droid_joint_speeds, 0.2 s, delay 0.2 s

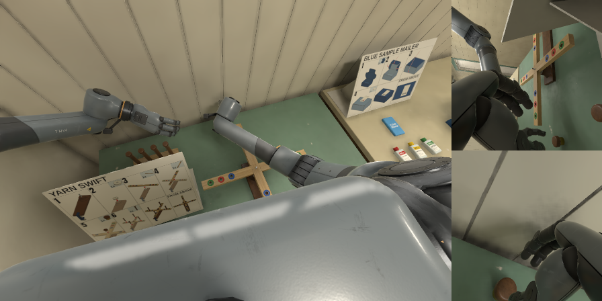R joints 20 14 -37 71 -8 -54 58, 616 -133 85, 1 1 -100, 98 -18 1, 49, tips 16 14 124, 26 79 125, 6 79 125, -15 79 121. L joints 70 58 -110 80 -7 52 8, 528 102 222, 34 -51 -79, 75 66 -11, 48, tips 17 -14 124, 26 -79 125, 6 -79 125, -15 -79 121. Torso joints 858. Base. Head -14 64. Camera 110 -15 791, 42 -11 -90, -25 -97 0

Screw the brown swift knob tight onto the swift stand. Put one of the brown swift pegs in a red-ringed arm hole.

[0.00, 0.00, 0.00, -0.01, 0.00, 0.00, 0.00, 0.49, 0.000, 0.000, 0.000, 0.000, 0.000, 0.000, 0.000, 0.000, 0.000, 0.000, 0.000, 0.000, 0.16, -0.36, -0.34, -0.44, -0.28, 0.35, 0.27, 0.50, 0.000, 0.000, 0.000, 0.000, 0.000, 0.000, 0.000, 0.000, 0.000, 0.000, 0.000, 0.000, 0.000, 0.000, 0.000, 0.00, 0.00, 0.00]
